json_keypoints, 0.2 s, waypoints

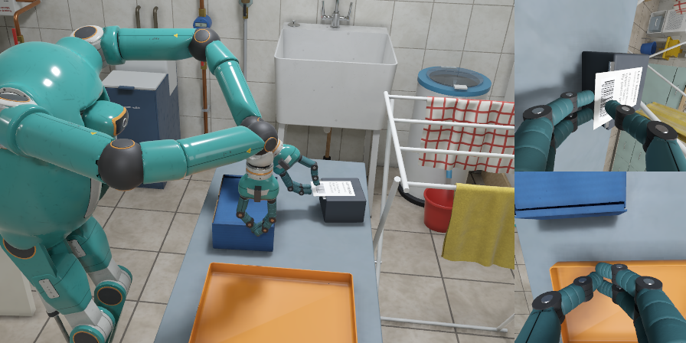R 557 -197 132, -2 1 -100, 100 3 -2, 0, tips 0 -5 145, 12 3 146, -12 3 146. L 681 77 89, 69 9 -72, 71 10 70, 12, tips 0 14 146, 12 -15 147, -12 -15 147. Base. Camera 652 -1233 902, -8 86 -51, 99 10 2
{"right": {"points": [559.7, -198.2, 252.1, 547.3, -197.5, 132.3, 567.3, -196.9, 131.9], "thumb": [0.0, -5.3, 144.7], "index": [11.5, 2.7, 146.2], "middle": [-11.5, 2.8, 146.1]}, "left": {"points": [597.5, 66.6, 174.8, 692.1, 79.0, 100.3, 669.3, 75.9, 77.7], "thumb": [0.0, 14.2, 145.8], "index": [11.5, -15.1, 146.6], "middle": [-11.5, -15.2, 146.6]}, "base": [0.0, 0.0, 0.000]}

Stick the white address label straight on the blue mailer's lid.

{"right": {"points": [559.8, -198.2, 252.2, 547.4, -197.6, 132.4, 567.4, -196.9, 132.0], "thumb": [0.0, -3.8, 144.2], "index": [11.5, 1.3, 145.8], "middle": [-11.5, 1.3, 145.6]}, "left": {"points": [604.2, 67.8, 172.1, 696.0, 79.6, 94.9, 680.2, 77.4, 79.1], "thumb": [0.0, 8.2, 145.8], "index": [11.5, -10.1, 146.6], "middle": [-11.5, -10.3, 146.6]}, "base": [0.1, 0.0, 0.000]}
